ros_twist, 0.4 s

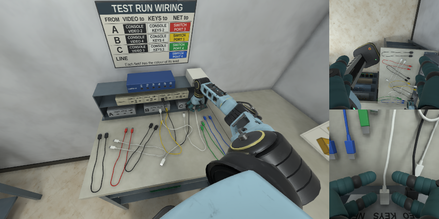R 454 -584 46, 2 -2 -100, 48 88 0, 20, tips 19 -18 109, 19 18 109, -19 19 109, -19 -19 109. L 500 276 574, 0 0 -100, 91 -43 0, 112, tips 19 66 131, 19 -66 131, -19 -66 131, -19 66 131. Base. Head -38 45. Camera 118 -52 647, 56 -44 -71, -62 -79 0

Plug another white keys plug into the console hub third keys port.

right_twist: {linear: {x: -0.082, y: 0.047, z: 0.132}, angular: {x: 0.00, y: 0.00, z: 0.00}}
right_gripper: {position: 0.018}
right_thumb: {thumb_x: 0.000, thumb_y: 0.000, thumb_z: 0.000}
right_index: {index_x: 0.000, index_y: -0.003, index_z: 0.000}
right_middle: {middle_x: 0.000, middle_y: 0.000, middle_z: 0.000}
right_ring: {ring_x: 0.000, ring_y: 0.000, ring_z: 0.000}
left_twist: {linear: {x: -0.001, y: 0.000, z: 0.001}, angular: {x: 0.00, y: 0.00, z: 0.00}}
left_gripper: {position: 0.112}
left_thumb: {thumb_x: 0.000, thumb_y: 0.000, thumb_z: 0.000}
left_index: {index_x: 0.000, index_y: 0.000, index_z: 0.000}
left_middle: {middle_x: 0.000, middle_y: 0.000, middle_z: 0.000}
left_ring: {ring_x: 0.000, ring_y: 0.000, ring_z: 0.000}
cmd_vel: {linear: {x: 0.000, y: 0.000}, angular: {z: 0.000}}
head: {pan: 0.00, tilt: 0.00}
